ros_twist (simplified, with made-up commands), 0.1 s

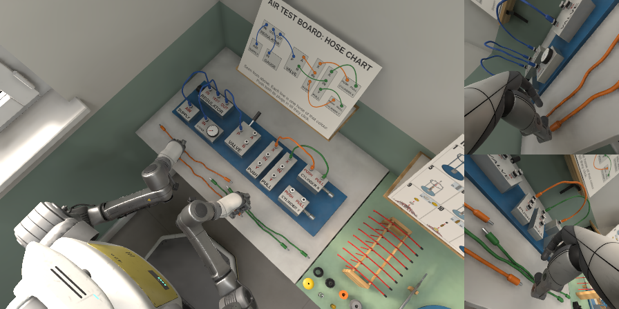R 444 -62 784, 6 -41 -91, 96 -21 16, 15, tips 16 29 122, 18 73 123, 7 47 80, -11 44 72. L 473 306 767, 15 42 -89, -98 -2 -17, 10, tips 17 -32 122, 18 -69 123, 7 -47 80, -11 -44 71. Base. Camera 329 -218 2036, 20 24 -95, 61 -79 -7

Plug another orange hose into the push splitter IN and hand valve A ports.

right_twist: {linear: {x: -0.049, y: 0.026, z: -0.050}, angular: {x: -0.14, y: 0.34, z: 0.19}}
right_gripper: {position: 0.015}
right_thumb: {thumb_x: 0.000, thumb_y: 0.000, thumb_z: 0.000}
right_index: {index_x: 0.000, index_y: 0.000, index_z: 0.000}
right_middle: {middle_x: 0.000, middle_y: 0.000, middle_z: 0.000}
right_ring: {ring_x: 0.000, ring_y: 0.000, ring_z: 0.000}
left_twist: {linear: {x: -0.008, y: 0.038, z: -0.033}, angular: {x: 0.16, y: 0.32, z: -0.22}}
left_gripper: {position: 0.010}
left_thumb: {thumb_x: 0.000, thumb_y: 0.000, thumb_z: 0.000}
left_index: {index_x: 0.000, index_y: 0.000, index_z: 0.000}
left_middle: {middle_x: 0.000, middle_y: 0.000, middle_z: 0.000}
left_ring: {ring_x: 0.000, ring_y: 0.000, ring_z: 0.000}
cmd_vel: {linear: {x: 0.000, y: 0.000}, angular: {z: 0.00}}
